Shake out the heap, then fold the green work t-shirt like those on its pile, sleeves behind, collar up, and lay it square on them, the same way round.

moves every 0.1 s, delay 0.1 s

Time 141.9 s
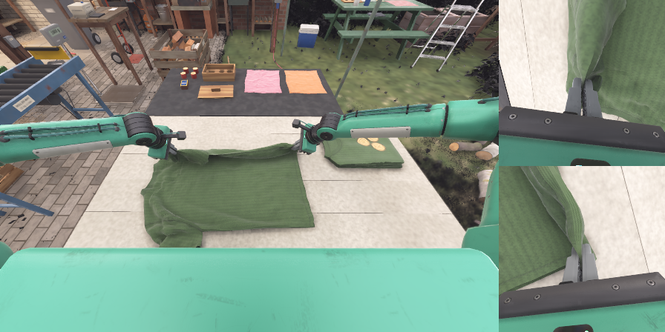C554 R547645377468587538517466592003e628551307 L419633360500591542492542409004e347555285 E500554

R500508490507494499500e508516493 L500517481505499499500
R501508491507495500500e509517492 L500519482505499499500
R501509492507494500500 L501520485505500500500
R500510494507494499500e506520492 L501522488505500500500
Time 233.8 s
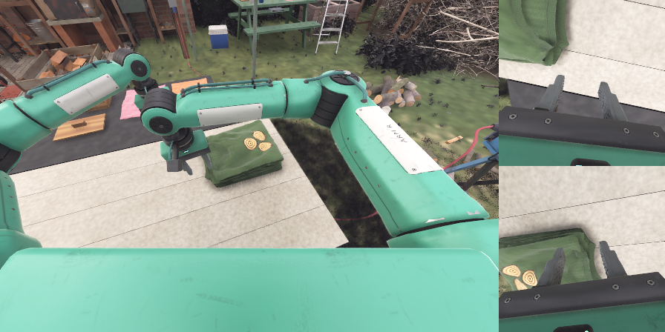C554 R459610324510599504406511468051e545557334 L420610377510599504406511468051e359565301 E500554

hold
hold
hold
R511502507499493500509 L498498494500498501500
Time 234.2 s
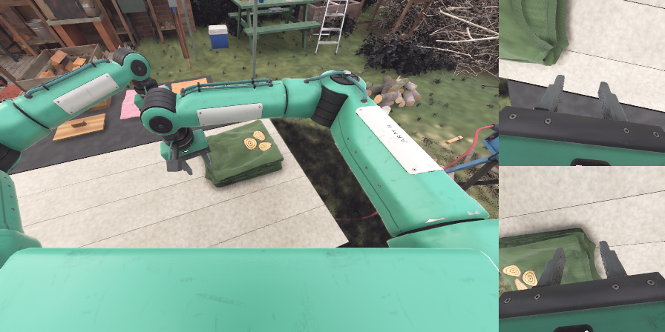C554 R459610324510599504406511468051e545557334 L420610376510599504406511468051e359565301 E500554

R521505515499486500500 L494497488499496501503
R526506518499484501500 L491495481499494501500
R525506517499483501500 L488494476499492502503
R525506517499483500500 L485494473499491502500
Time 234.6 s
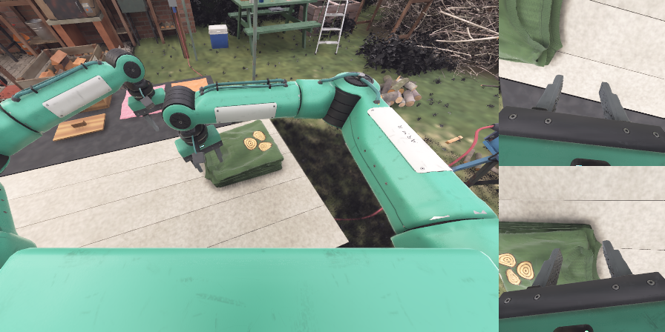C554 R467612330508600504414509449060e553558334 L416609370508600503408509461057e356565297 E500554

R524505518499484500500 L485494473499491502500
R524505518499484501500 L486494474499491502500
R525506518499484501500 L487494475499491501505
R525506517499484500500 L487494474499491501500
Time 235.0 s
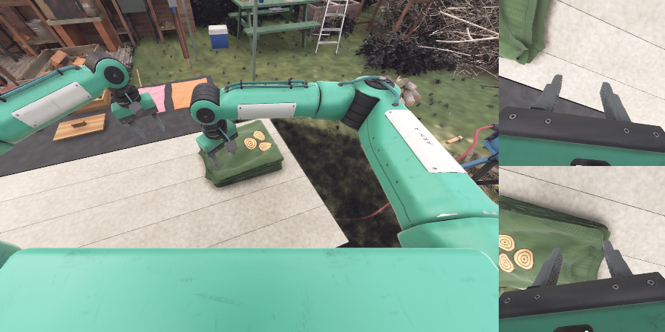C554 R478615339506600504430507429060e565560335 L409607359505600503415506448062e349563288 E500554

R524506517499483500500 L486494474499492502503
R524506517499483500500 L485494474498492502500
R525506518499484500500 L486494474498491502500
R525506518499484501500 L486494473499491502500
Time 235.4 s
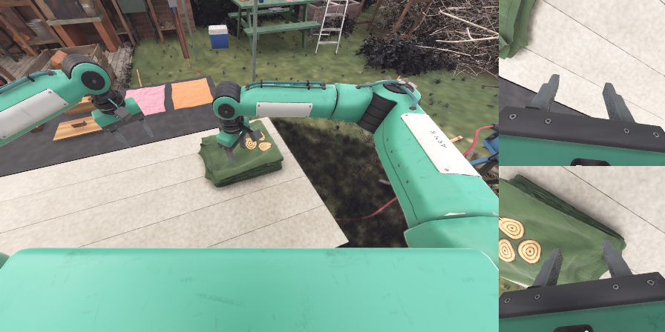C554 R488618347505600504450506414060e576562334 L403605348503600502422503437065e344562278 E500554

R525506518499484501500 L486494474499491502504
R524505517499483500500 L488494476499492501500
R524506517499483500500e516499496 L490495480499494501500
R524506517499484500500 L492496485499495501500e496498489
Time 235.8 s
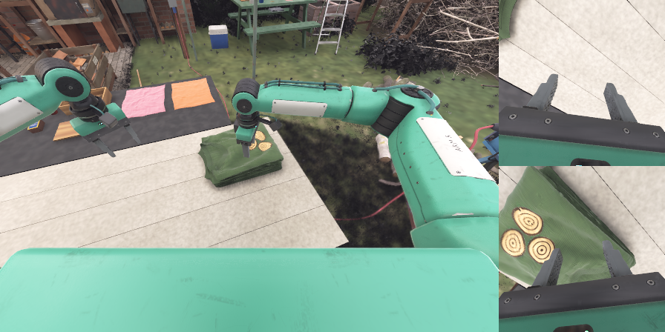C554 R499621355503600503474504404060e586563331 L397602338501600501431501428069e339561267 E500554

R525505518499484501500 L495497489499496501500
R525505518499483501500 L498497494
R525507517499483500500
R524506518499484500500 L501499499
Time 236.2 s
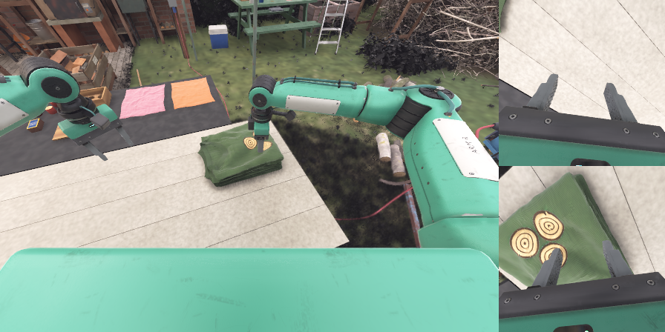C554 R509623363501600502499502400060e594562329 L394601334500600500434500425069e338559262 E500554

R524506517499484501500
R524507516499484501500
R522510515499484500500
R517518511500488500500
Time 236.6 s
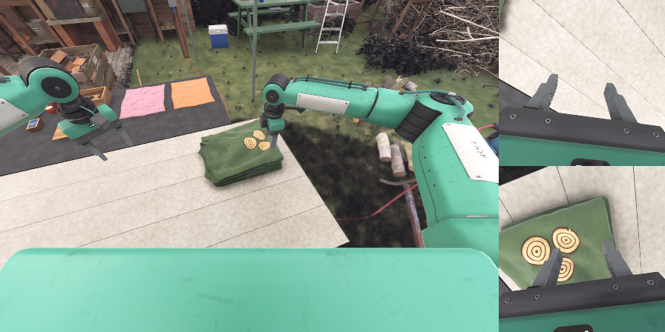C554 R520627371500600500523500403060e600564326 L394601334500600500434500425069e338559262 E500554

R511528507500493500500
R506537503
R502540500
R500528499e497512499
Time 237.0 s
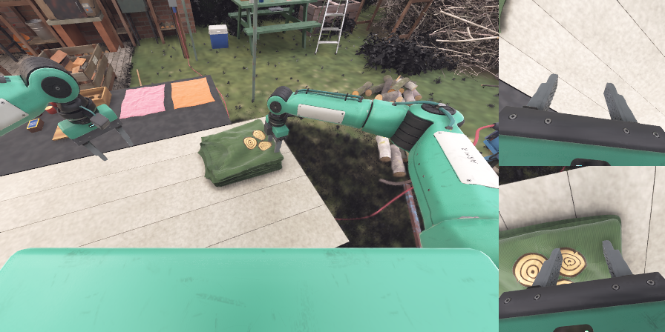C554 R524640374500600499532499405060e601570325 L394601334500600500434500425069e338559262 E500554

R501513499
R501506499
R501507498
hold
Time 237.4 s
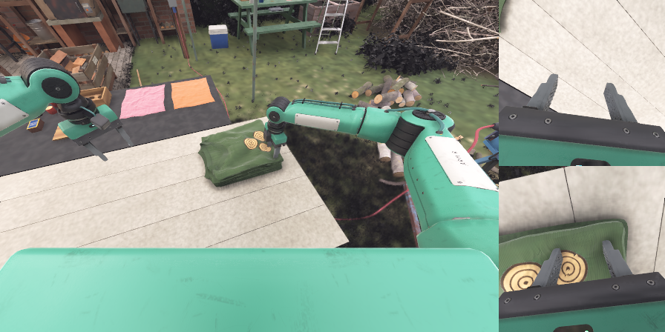C554 R524647374500600500532500405060e600574325 L394601334500600500434500425069e338559262 E500554

R501499499
R500485500
R500472500
R500468502
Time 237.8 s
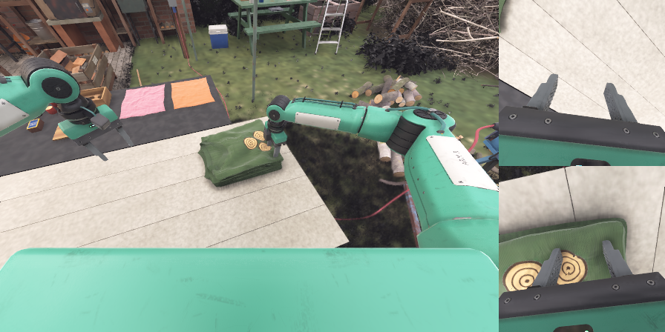C554 R523644374500600500532500405060e600574325 L394601334500600500434499425069e338559262 E500554

R499473506
R496481515
R493490523e480495509
R491496528e475497510
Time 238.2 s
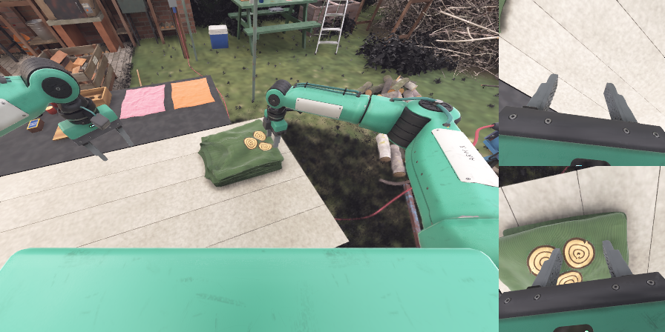C554 R522634379500600500532500405060e598569327 L394601334499600500434500425069e338559262 E500554

R490498530e472499510
R490498531e469501510
R490499531e467503509
R490500531e465502508
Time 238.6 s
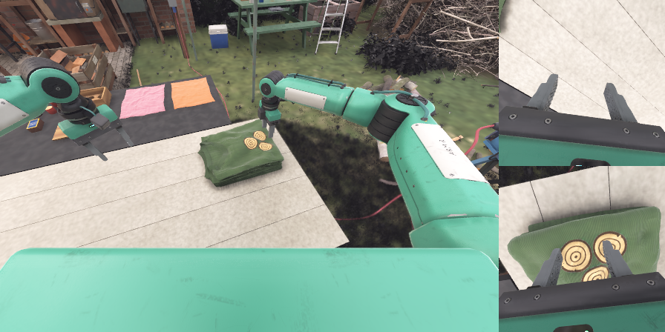C554 R517633393500600499532499405060e587568331 L394601334499600500434499425069e338559262 E500554

R491502529e464502507
R493507524
R495514517
R498523509
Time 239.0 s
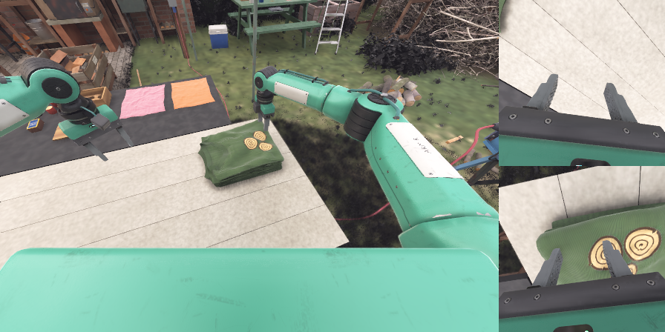C554 R514636405500600499532499405060e573569333 L395601334500600500434500425069e338559262 E500554

R500527503
R501521500
R501512499
R500507498
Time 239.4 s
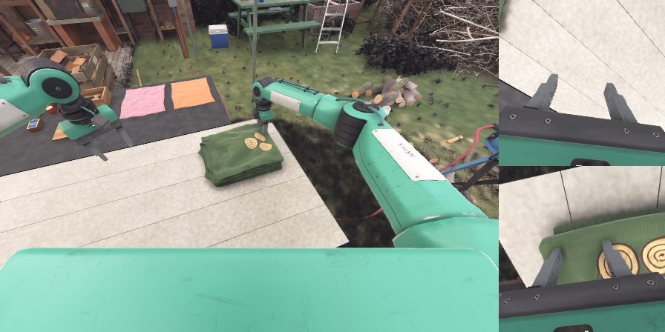C554 R513646407500600500532499405060e567575333 L395601334500600500434499425069e338559262 E500554

R500506498
R501504499
R501499499
R501485498
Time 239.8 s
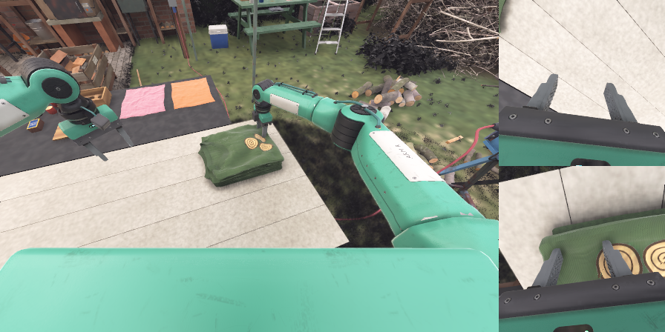C554 R513648407500600500532500405060e566576333 L395601334500600500434500425069e338559262 E500554

R501472498
R500469496e503483503
R498472493
R494480486
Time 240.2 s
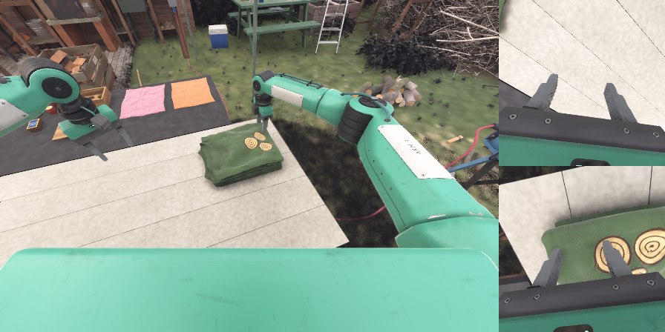C554 R512638406500600500532500405060e569571334 L395601334500600500434499425069e338559262 E500554

R490489478
R488495473
R486498471
R485499470e505500499
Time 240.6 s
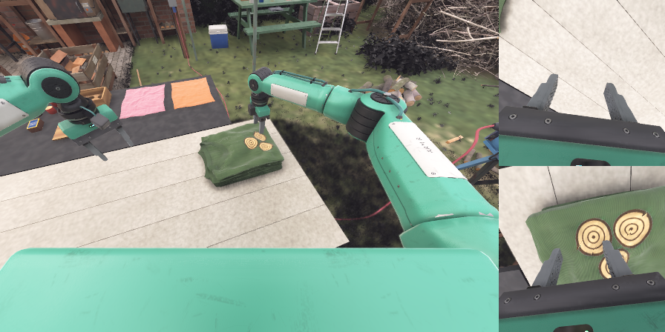C554 R507633397500600500532500405060e574568333 L395601334500600500434499425069e338559262 E500554

R486501472e502499500
R488505475
R490511480
R495519488
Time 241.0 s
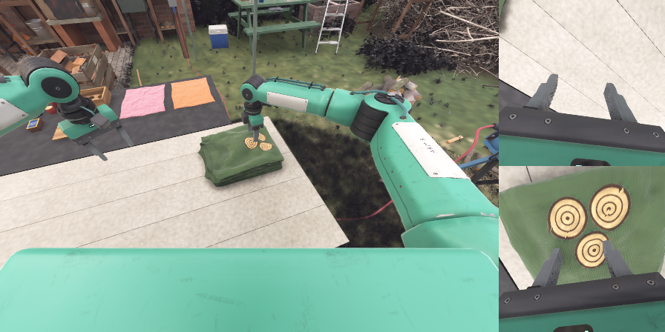C554 R501635385500600500532500405060e576568333 L395601334500600500434500425069e338559262 E500554

R498525494
R500520497
R501511498
R501507499
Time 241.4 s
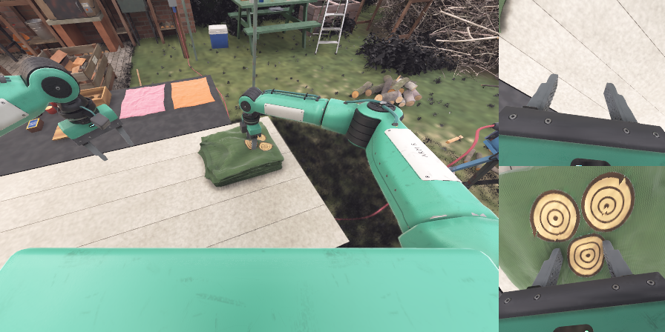C554 R500644383500600500532500405060e576574332 L395601334500600500434499425069e338559262 E500554

R501506499
R501503499
R501499499
R501488499
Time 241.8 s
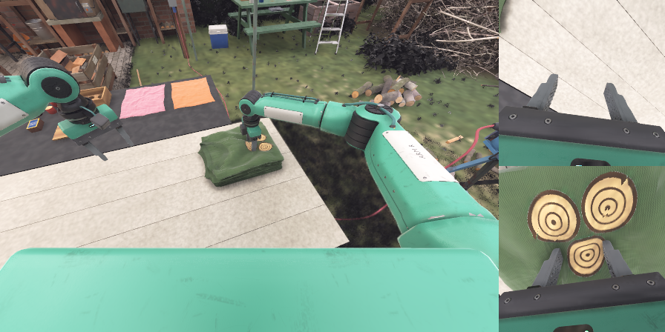C554 R500646383500600500532500405060e575575332 L395601334500600500434500425069e338559262 E500554

R501475499e501486502
R501464499e501479503
R501460499
R501473499
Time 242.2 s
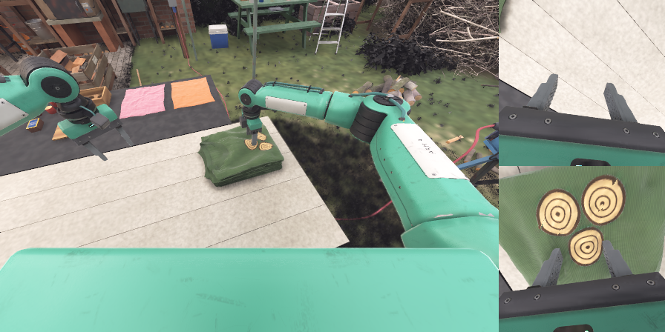C554 R500634383500600500532500405060e576569333 L395601334500600500434499425069e338559262 E500554

hold
R501499499
hold
R501496499
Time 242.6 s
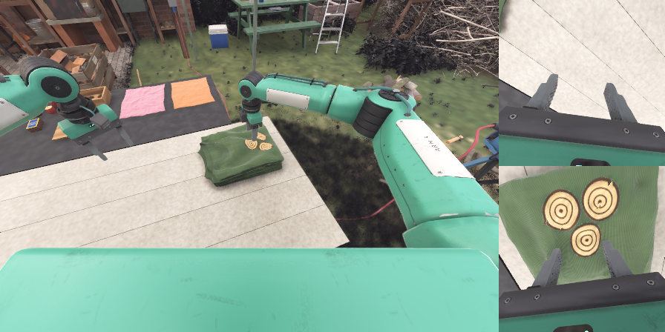C554 R500630383500600500532500405060e577566333 L395601334500600500434499425069e338559262 E500554

R501482499
R501470499
R501477499
R501492499
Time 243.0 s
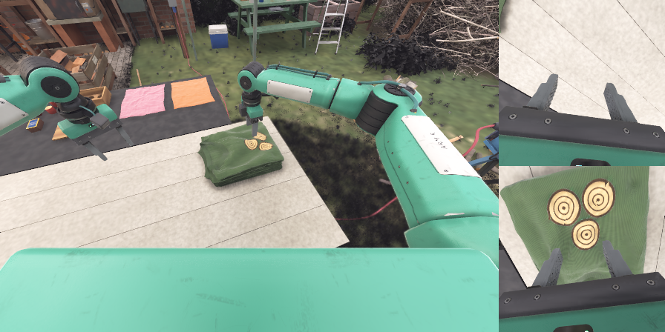C554 R500622383500600500532500405060e577563333 L395601334500600500434500425069e338559262 E500554

hold
hold
R483504496
R465508493
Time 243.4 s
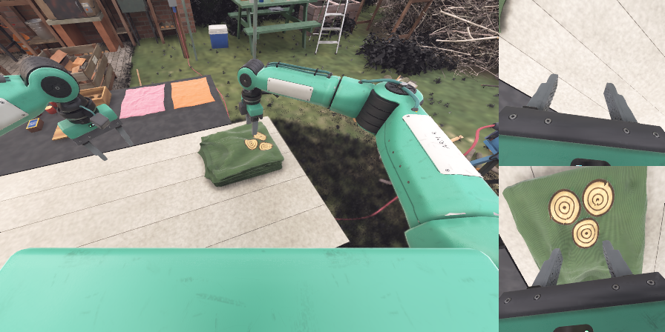C554 R499622383500600500532500405060e577562333 L395601334499600500434499425069e338559262 E500554

R459511492e462505504
R463513493
R473520495
R483528497
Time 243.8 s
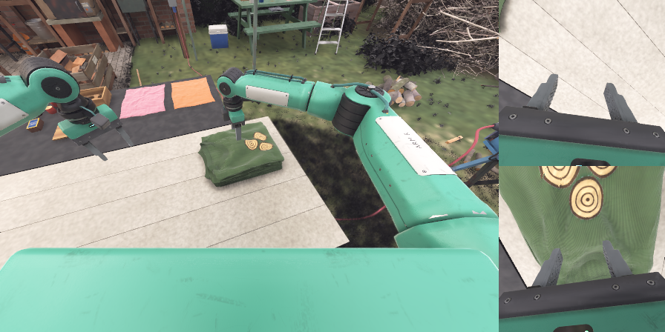C554 R482628381501600499532499405060e564565335 L395601334500600500434500425069e338559262 E500554

R492534498
R498537498
R500527499
R501513499e496505499
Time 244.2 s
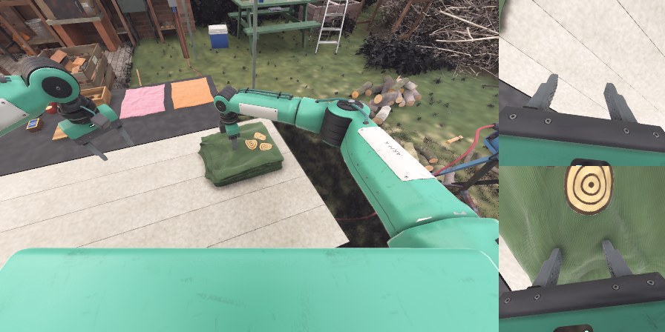C554 R479643380501600499532499405060e557573334 L395601334499600500434499425069e338559262 E500554

R501506499
R501505499
R501504499
R501499499
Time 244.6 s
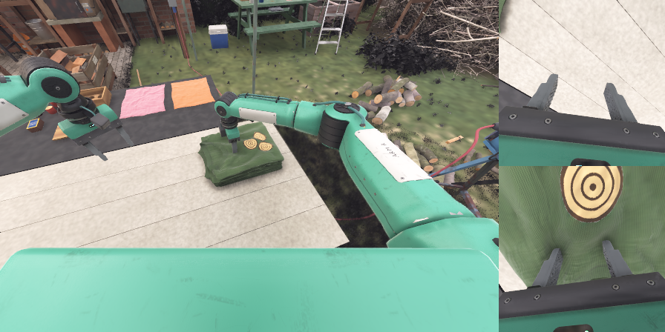C554 R479646381500600500532500405060e557575334 L395601334500600500434500425069e338559262 E500554

R501485499
R500471499
R496469499
R490475499
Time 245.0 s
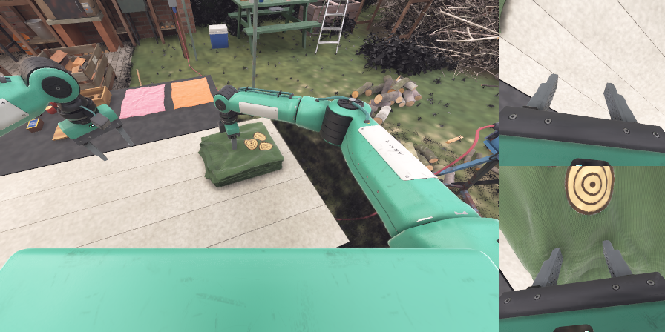C554 R478639381500600500532500405060e557572334 L395601334500600500434499425069e338559262 E500554

R480484501
R472492502
R467497502e460498495
R467499502e458498493
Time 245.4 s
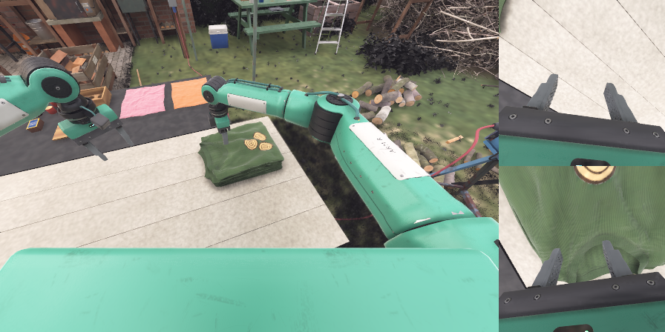C554 R468633382500600499532499405060e549569334 L395601334500600500434499425069e338559262 E500554

R467499502e457500490
R468500501e455503488
R474506501e460505487
R481514501e467508486
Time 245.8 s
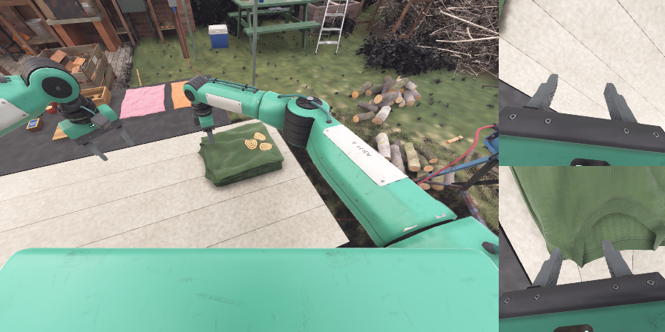C554 R453634383500600499532499405060e531569330 L395601334499600500434499425069e338559262 E500554

R490522500e475513489
R496527499e482516490
R500521499
R501511499
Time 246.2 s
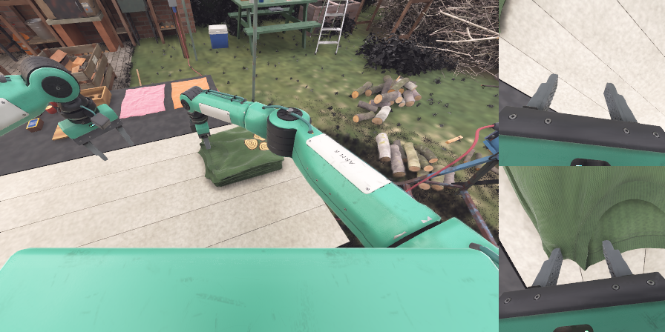C554 R449644384500600499532499405060e521574326 L395601334499600500434499425069e338559263 E500554

R502507499
R502506498
R501503498
R501499499
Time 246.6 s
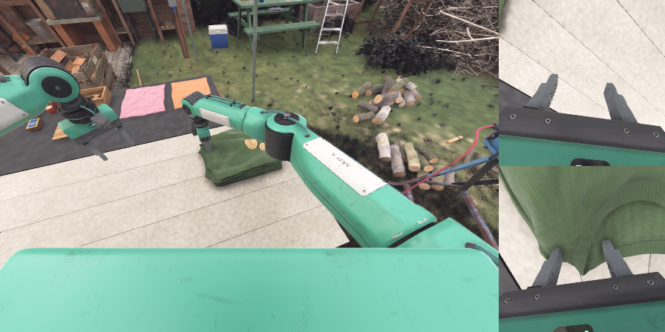C554 R449648384500600500532500405060e520576325 L395601334500600500434500425069e338559263 E500554

R502490499
R502479498
R502467498
R502462497
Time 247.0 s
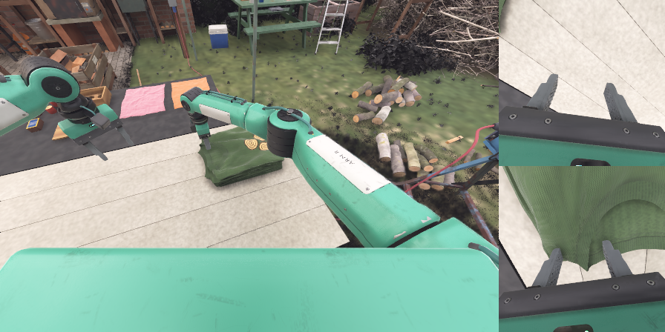C554 R449642384500600500532500405060e521574326 L395601334500600500434499425069e338559262 E500554

R502474498
R502491498
hold
hold
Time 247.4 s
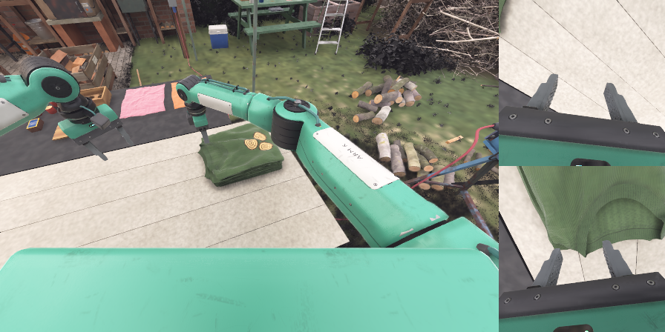C554 R449633383500600500532500405060e523569328 L395601334500600500434500425069e338559263 E500554

hold
hold
R502498498
hold
hold
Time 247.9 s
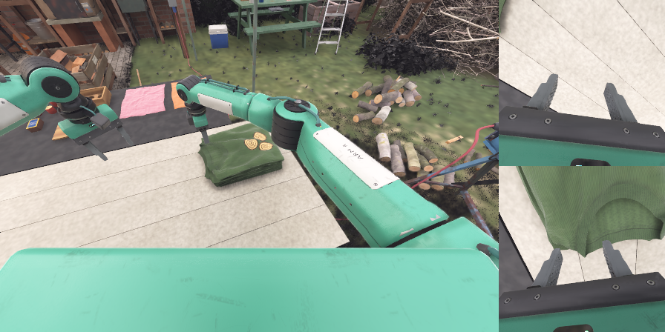C554 R450633383500600500532500405060e524569328 L395601334500600500434499425069e338559262 E500554

hold
R506484494e508490504 L501499499500500500540
R512470490500502500507e522482508 L501499499500500500540
R521468485500505500500 L502498499500500500529
R527475479500508501506
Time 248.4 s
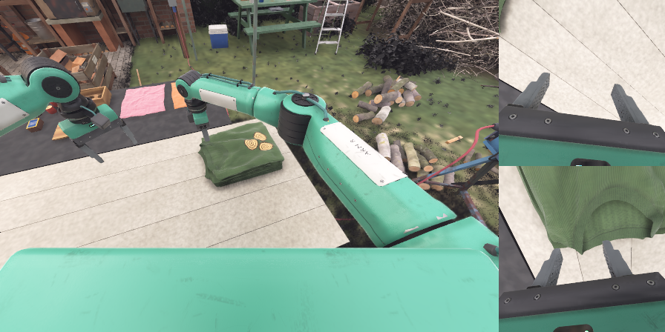C554 R452627381500600500531500405067e529565330 L395601334500600500434500425102e339559262 E500554

R531479476500509501500 L501499499
R533482475500509500506
R533482474500509500500e541490504 Le500501502
R534482473500509500506
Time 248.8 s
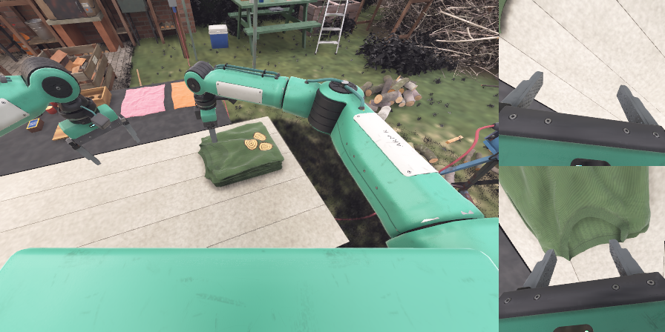C554 R464618372500600500519501402079e549561334 L395601334500600500434500425110e338559262 E500554

R534482473499509500500
R534482474499509500506
R535484475499509500500
R536485476499509500503
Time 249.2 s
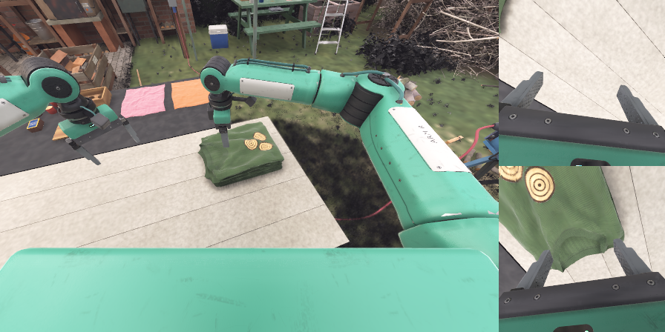C554 R478610360499600501505501400091e567557335 L395601334500600500434500425110e338559262 E500554

R538487478500510500500e538491493
R540489479500510499503
R541491481499511499500
R542491482499511500504
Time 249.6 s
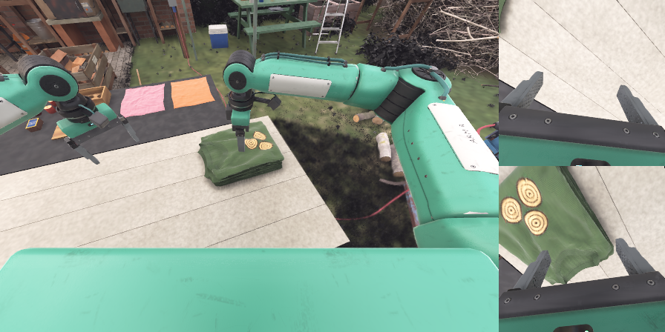C554 R494604351500600501491501400097e585553332 L395600334500600500434500425110e338559263 E500554

R543492482500511500500
R542492482500511500503
R541492482499511500500
R542492483499511500503e538495479
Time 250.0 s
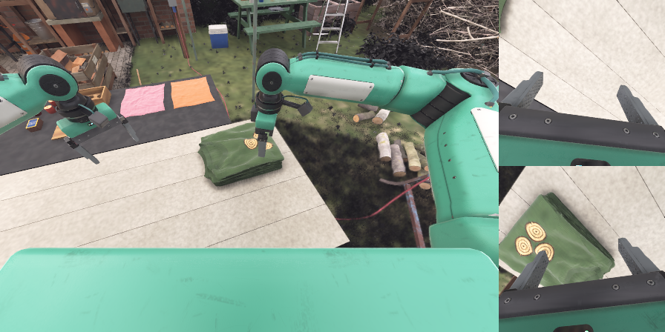C554 R512600343499600501474501403104e602552325 L395600334500600500434500425110e338559263 E500554

R542492483500511500500
R541493482500511500500
R537494484499510499500
R532494487499508499504
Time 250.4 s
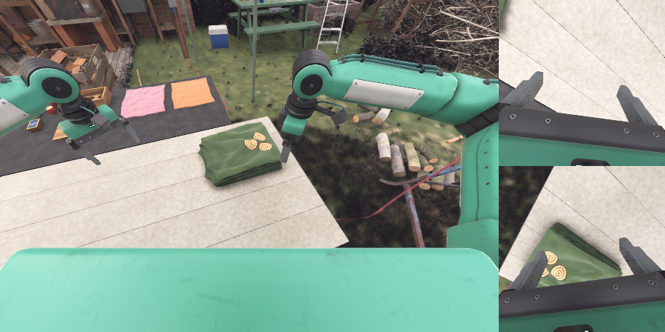C554 R529598336499600501458500409107e620552315 L394601334500600500434500425110e338559262 E500554

R524495490500506500500
R517496492500505500500
R509498495
R503499498
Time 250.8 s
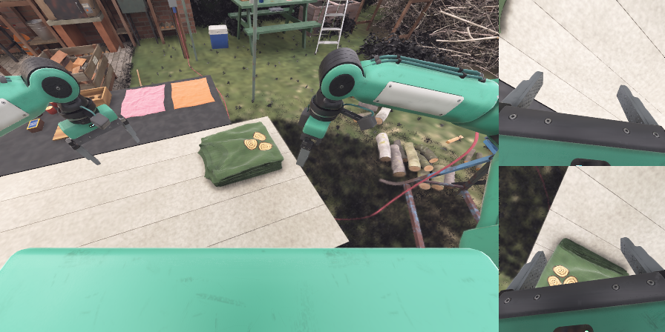C554 R540596331500600500449500414110e629552306 L394601334500600500434499425110e338559263 E500554

hold
hold
hold
hold
